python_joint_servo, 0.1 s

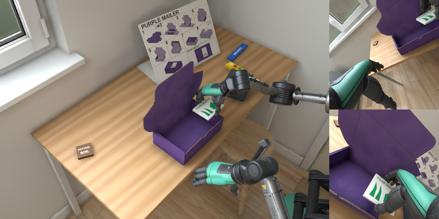R joints 89 13 -44 92 23 -113 56, 651 -67 121, 2 -1 -100, 96 -29 2, 75, tips 14 3 125, 21 94 127, 4 92 125, -12 90 121, -28 92 108. L joints 86 75 -36 125 78 -89 38, 517 270 153, 0 0 -100, -99 11 0, 96, tips 15 12 123, 21 -106 124, 4 -106 125, -12 -106 121, -28 -104 102. Torso joints 81. Base. Camera 478 784 1014, 27 -63 -73, -92 -39 0
right.servo_j([1.554, 0.225, -0.763, 1.607, 0.393, -1.966, 0.969])
right.gripper.move(0.075)
right.move_thumb(0.014, 0.003, 0.125)
right.move_index(0.021, 0.094, 0.127)
right.move_middle(0.004, 0.092, 0.125)
right.move_ring(-0.012, 0.090, 0.121)
right.move_little(-0.028, 0.092, 0.108)
left.servo_j([1.495, 1.307, -0.626, 2.180, 1.357, -1.553, 0.658])
left.gripper.move(0.096)
left.move_thumb(0.015, 0.012, 0.123)
left.move_index(0.021, -0.106, 0.124)
left.move_middle(0.004, -0.106, 0.125)
left.move_ring(-0.012, -0.106, 0.121)
left.move_little(-0.028, -0.104, 0.102)
torso.move(0.081)
base.move(0.000, 0.000, 0.000)

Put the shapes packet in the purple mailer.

right.servo_j([1.694, 0.137, -0.921, 1.389, 0.469, -1.862, 1.080])
right.gripper.move(0.060)
right.move_thumb(0.013, 0.017, 0.125)
right.move_index(0.021, 0.093, 0.127)
right.move_middle(0.004, 0.080, 0.124)
right.move_ring(-0.012, 0.088, 0.121)
right.move_little(-0.028, 0.092, 0.109)
left.servo_j([1.497, 1.307, -0.624, 2.179, 1.360, -1.554, 0.657])
left.move_thumb(0.015, 0.012, 0.124)
left.move_middle(0.004, -0.106, 0.126)
left.move_little(-0.028, -0.105, 0.102)
